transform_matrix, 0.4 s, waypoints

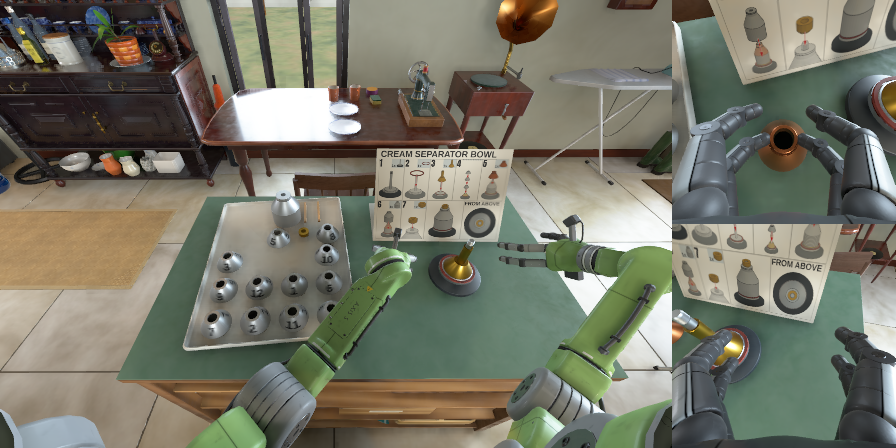R 572 -503 151, 74 19 -65, 25 -97 0, 116, tips 18 -66 147, 18 65 147, -18 66 147, -18 -66 147. L 605 -171 62, 67 -24 -70, -34 -94 0, 48, tips 18 32 147, 18 -32 147, -18 -23 143, -18 23 144. Base. Camera 114 -3 713, 70 0 -72, 0 -100 0
right matrix: 0.630 0.250 0.735 0.572 0.164 -0.968 0.189 -0.503 0.759 0.002 -0.651 0.151; gripper: 0.116; thumb: 0.018 -0.066 0.147; index: 0.018 0.065 0.147; middle: -0.018 0.066 0.147; ring: -0.018 -0.066 0.147
left matrix: 0.661 -0.343 0.667 0.605 -0.242 -0.939 -0.244 -0.171 0.710 0.000 -0.704 0.062; gripper: 0.048; thumb: 0.018 0.032 0.147; index: 0.018 -0.032 0.147; middle: -0.018 -0.023 0.143; ring: -0.018 0.023 0.144
base: 0.000 0.000 0.000

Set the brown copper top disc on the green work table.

right index: 0.018 0.066 0.147
left matrix: 0.661 -0.343 0.667 0.606 -0.242 -0.939 -0.244 -0.172 0.710 0.000 -0.704 0.085; middle: -0.018 -0.031 0.146; ring: -0.018 0.032 0.147
